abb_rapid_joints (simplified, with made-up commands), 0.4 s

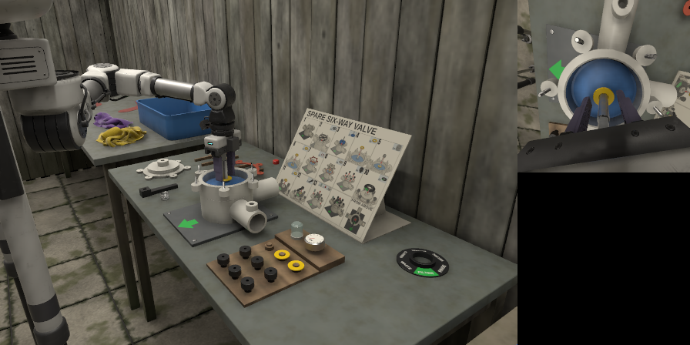R joints -58 97 94 121 85 84 11, 653 -14 894, -1 0 -100, 96 28 -1, 46. Torso joints 635. Base. Camera 50 -892 1310, 60 72 -37, 76 -65 -3
MoveAbsJ [-58.3,97.0,93.6,121.1,85.5,83.7,11.4], v10, fine, tool0;
g_MoveTo 45.7;
Set_torso [634.7];
Set_base [0.0,0.0,0.0];

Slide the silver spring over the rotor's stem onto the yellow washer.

MoveAbsJ [-58.5,98.1,91.8,121.1,83.6,84.6,11.6], v20, fine, tool0;
Set_base [0.1,0.0,0.0];
